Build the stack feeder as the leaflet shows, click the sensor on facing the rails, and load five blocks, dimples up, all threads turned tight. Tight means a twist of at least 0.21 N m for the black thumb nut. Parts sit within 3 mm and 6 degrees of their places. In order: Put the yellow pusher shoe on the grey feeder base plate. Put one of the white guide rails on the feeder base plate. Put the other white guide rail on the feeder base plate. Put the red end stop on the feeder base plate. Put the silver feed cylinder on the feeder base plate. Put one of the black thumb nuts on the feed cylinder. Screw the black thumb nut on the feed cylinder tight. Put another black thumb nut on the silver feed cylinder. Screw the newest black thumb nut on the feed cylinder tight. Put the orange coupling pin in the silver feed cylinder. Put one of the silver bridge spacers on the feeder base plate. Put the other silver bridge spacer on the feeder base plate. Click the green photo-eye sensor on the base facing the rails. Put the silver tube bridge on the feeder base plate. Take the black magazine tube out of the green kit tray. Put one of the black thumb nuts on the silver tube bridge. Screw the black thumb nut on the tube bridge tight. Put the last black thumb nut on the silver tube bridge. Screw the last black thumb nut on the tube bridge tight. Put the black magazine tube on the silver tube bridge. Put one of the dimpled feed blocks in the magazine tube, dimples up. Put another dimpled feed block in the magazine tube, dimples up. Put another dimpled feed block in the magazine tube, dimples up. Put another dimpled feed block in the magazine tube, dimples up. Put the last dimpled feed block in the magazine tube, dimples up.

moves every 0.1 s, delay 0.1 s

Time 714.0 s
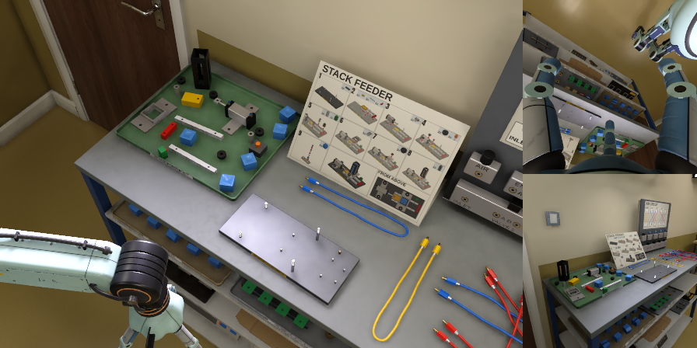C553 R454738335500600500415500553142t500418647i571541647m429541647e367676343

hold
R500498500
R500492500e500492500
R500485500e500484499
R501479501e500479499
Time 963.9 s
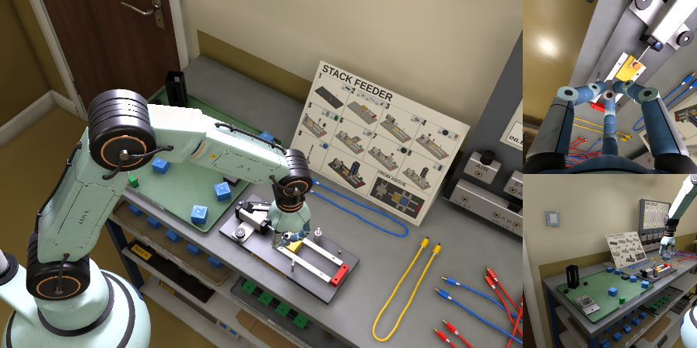C553 R515770400500600501560500580012t500485646i512507647m489507646e445659388

R505516493
hold
R500500500
hold
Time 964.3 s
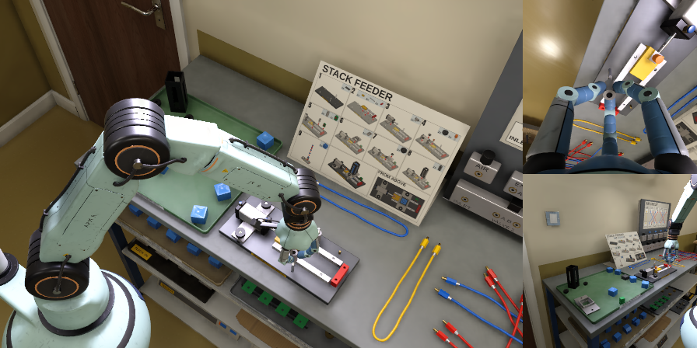C553 R517775397499600500561500579012t500485646i512507647m489507646e448660388

hold
hold
hold
R500501500500500501500
R501502500500500503500
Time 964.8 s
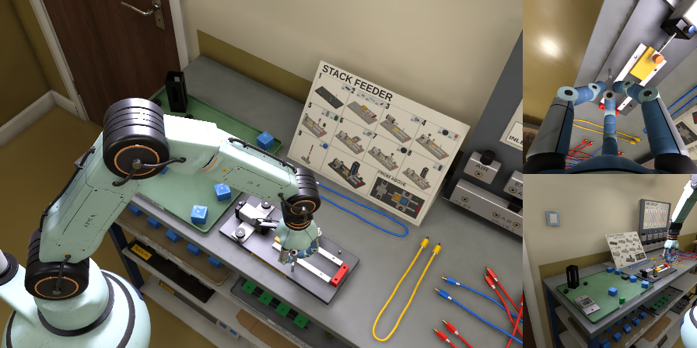C553 R517775397500600500561500579012t500485646i512507647m489507646e448660388

R501504500
R500505500t500511494i487490492m510493494
R500505501
R500505501
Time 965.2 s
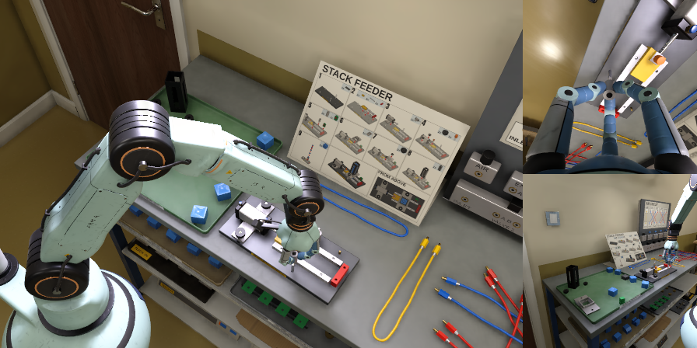C553 R517777397497600500561502579012t500485646i512507647m488506646e450662388

R500506500
R500506500
R500506500
R500506500
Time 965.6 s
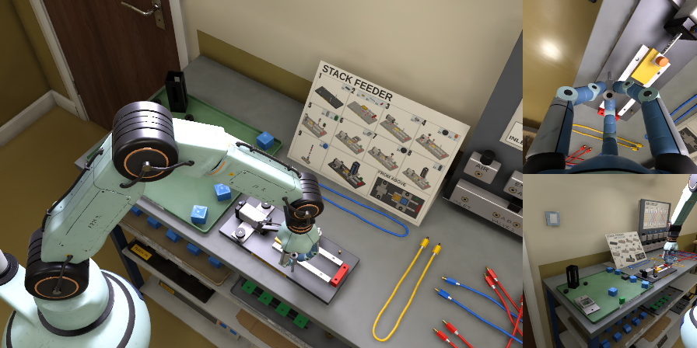C553 R517780397497600500561502579012t500485646i512506647m488506646e451663389

R500505500
R500505500
R500506500
R500506500
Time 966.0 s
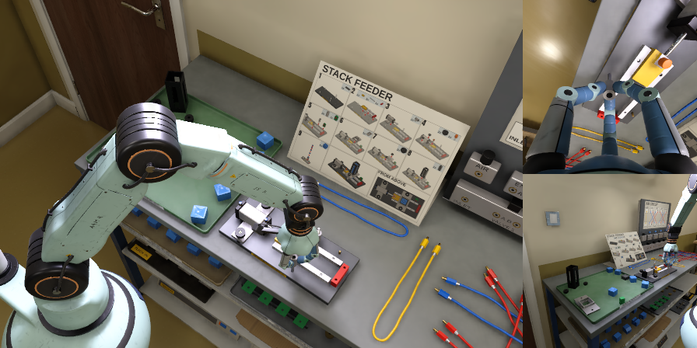C553 R517782397497600500561502579012t500485646i512506647m488506646e452664389

R500505500
R500505500
R500506500
R500506500
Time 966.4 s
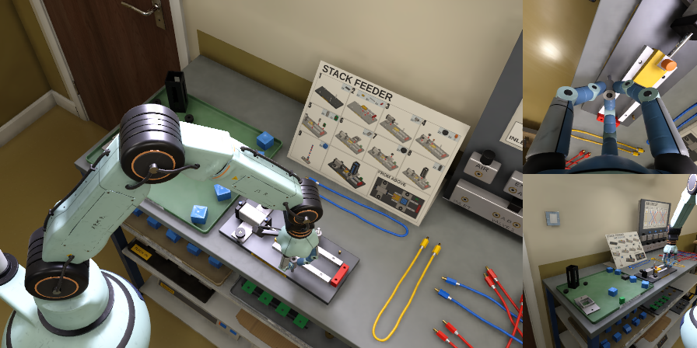C553 R517784397497600500561502579012t500485646i512506647m488506646e453665389

R500505500
R500505500
R500506500i488489492m510494495
R500506500
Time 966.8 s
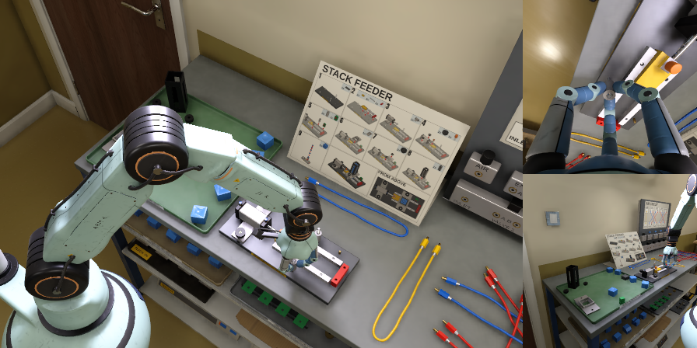C553 R517787397497600500561502579012t500485646i512506647m488506646e455666389

R500505500
R500505500
R500506500
R500506500
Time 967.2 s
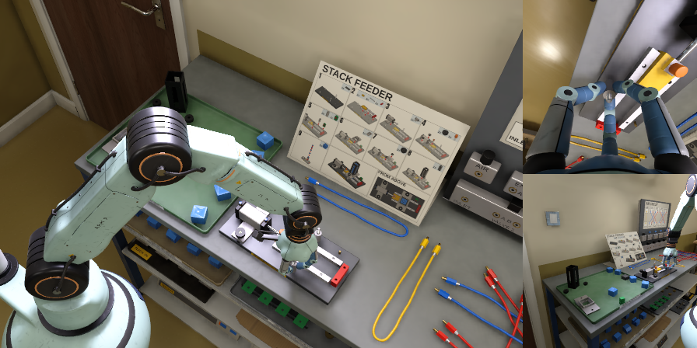C553 R517789397497600500561502579012t500485646i512506647m488506646e456667389

R500505500
R500505500
R500504500
hold
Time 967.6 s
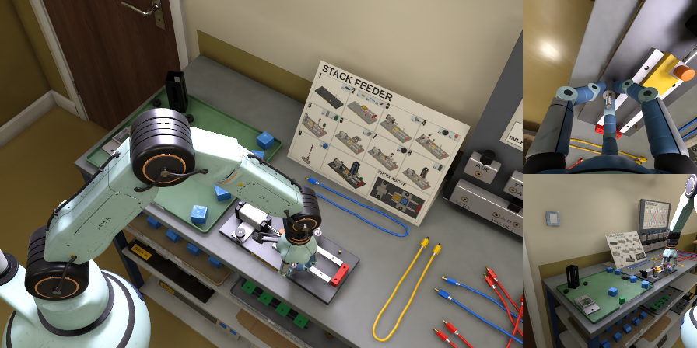C553 R517792397497600500561502579012t500485646i512506647m488506646e457668390

R500502500500500501500
hold
hold
R500500500
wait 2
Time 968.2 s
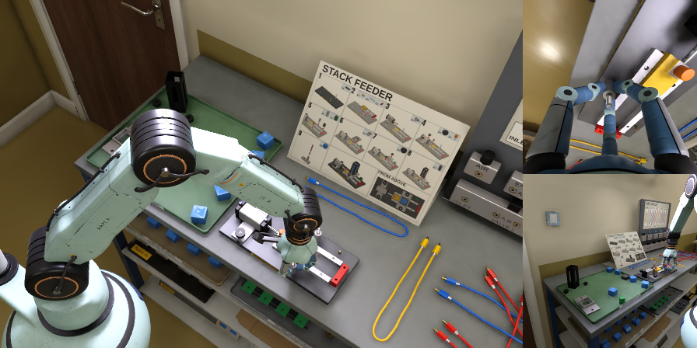C553 R517791397496600500561502579012t500485646i512506647m488506646e457668390

hold
R500500500
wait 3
Rt500508496i491493494m507496496
Rt500502499i497498499m502499499
Rt500499500i501501500m499501500
Rt500497500i503502500m497502500
Rt500496500i504502500m496502500
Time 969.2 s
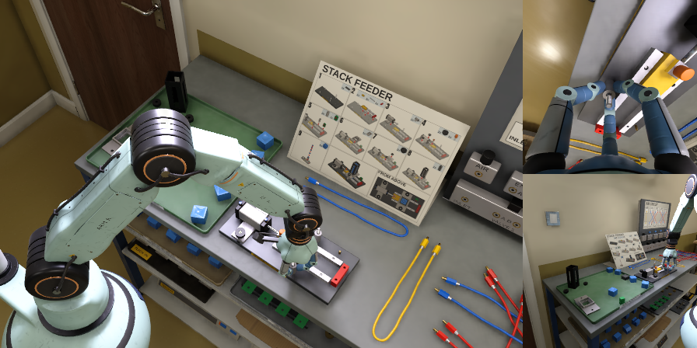C553 R517791397496600500561502579014t500484646i513507647m488507646e457668390

hold
Ri504502500m497502500
hold
Rm498501500
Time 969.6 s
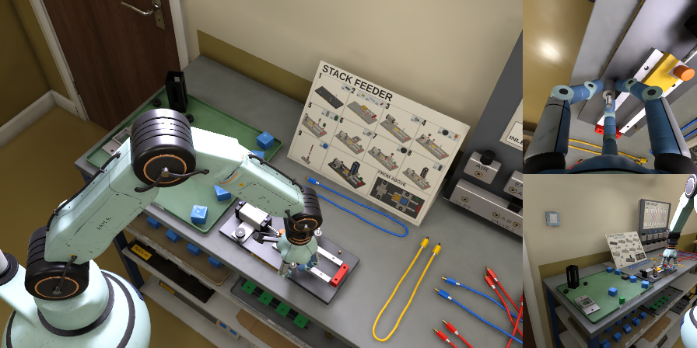C553 R517791397496600500561502579023t500480646i517509647m484509646e457668390

hold
Rt500499500i500501500
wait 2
R495476503t500496501i504502500m496503501
R487456508500501500500
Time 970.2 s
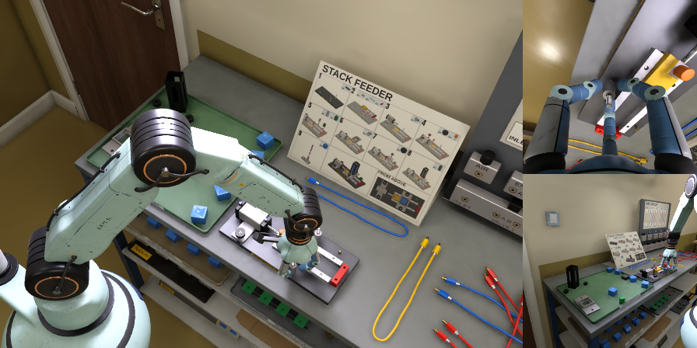C553 R517791397496600500561503579026t500479646i518511647m482510646e457668390

R471463518500502499500t500497500i503502500
R456484528500503500500
R450494533500503500500m499500500
R448498534500503500500
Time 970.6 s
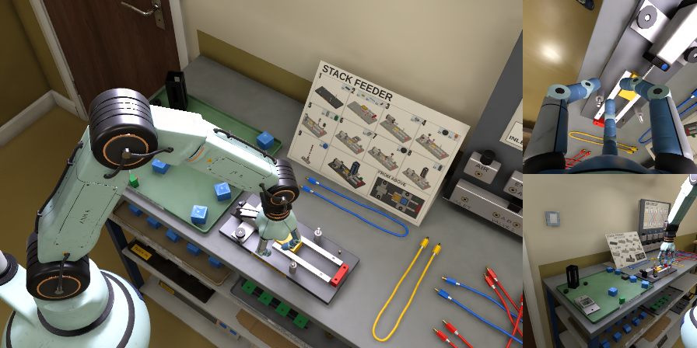C553 R503777406498600500563502577034t500475647i522513647m478513647e443658391

R447500533501503501500
R447501533501503501500
R448500534500503500500
R447500535500503500500
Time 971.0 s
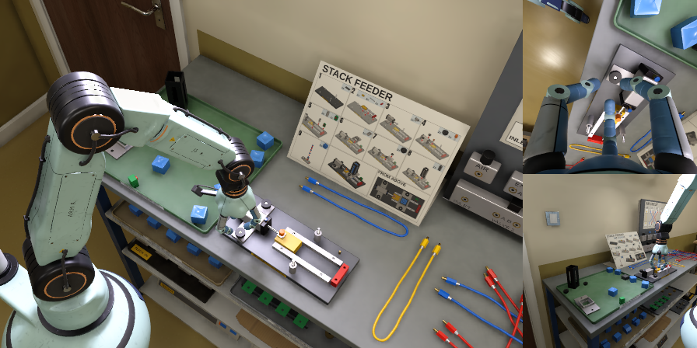C553 R480777421498600500567501574034t500475647i522513647m478512647e429652394

R447500535501503501500
R448500534501502501500
R447500534501502501500
R448500534501503501500
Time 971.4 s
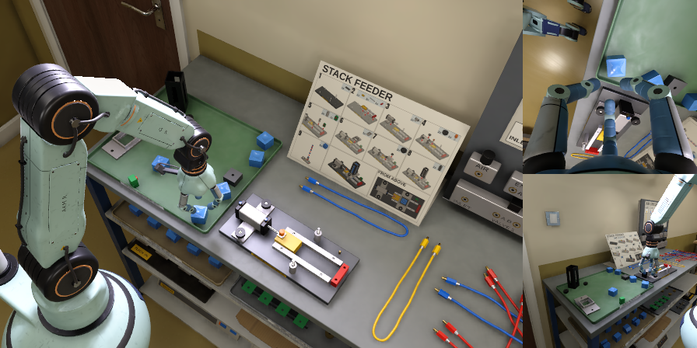C553 R457777436499600499570501572034t500475647i522513647m478512647e417649396

R447501534501503501500
R447501535501503500500
R448500534501503501500
R447500534501503501500
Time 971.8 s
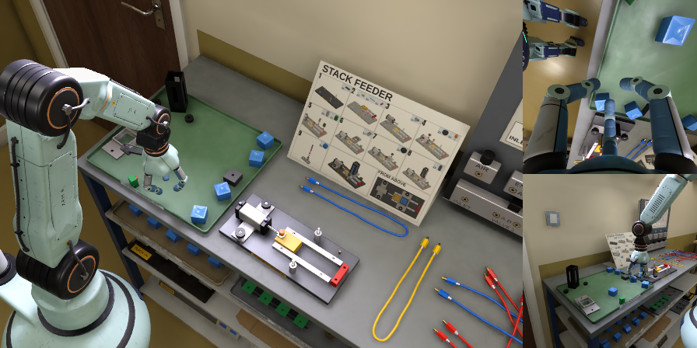C553 R434777451501600500573500568034t500475647i522513647m478512647e411648399

R448500534501503501500
R452502532500502501500
R466512523500502501500
R482522512
